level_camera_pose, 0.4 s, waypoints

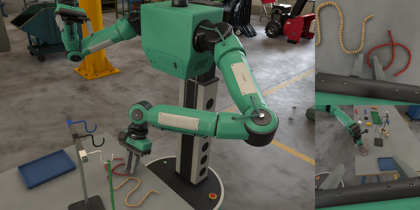R -317 248 1088, 39 53 -76, -76 -28 -59, 110. L -91 648 741, -19 95 -23, -76 1 65, 19. Camera 1530, 0 47 88, 100 -1 0
R421562522539553424424472441110 L477662435481595477424501565019

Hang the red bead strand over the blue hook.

R421562522539553424424472442110 L477664435
